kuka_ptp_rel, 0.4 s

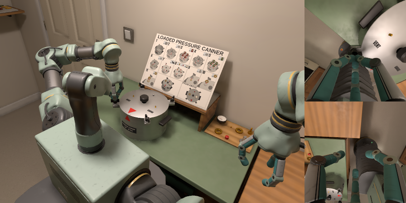R joints 157 65 -114 115 -109 148 14, 294 -353 328, 0 0 -100, -93 36 0, 59, tips 0 -38 146, 32 19 146, -32 19 146. L joints 126 68 -102 123 -108 122 3, 356 325 195, -1 -4 -100, 98 -18 0, 0, tips 0 5 146, 4 -4 147, -7 -4 146. Torso joints 316. Base. Camera -167 -366 771, 62 53 -57, 67 -74 4

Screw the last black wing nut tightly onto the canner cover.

R: PTP_REL {A1 0.07, A2 0.06, A3 -0.03, A4 0.04, A5 -0.03, A6 0.05, A7 -0.04}
R: GRIP(59.1)
L: PTP_REL {A1 0.67, A2 -0.29, A3 0.13, A4 -0.49, A5 0.15, A6 0.82, A7 -0.53}
L: SET_thumb({thumb_x 0.0, thumb_y 5.4, thumb_z 3.3})
L: SET_index({index_x 6.6, index_y -3.0, index_z 5.2})
L: SET_middle({middle_x -6.2, middle_y -3.7, middle_z 5.3})
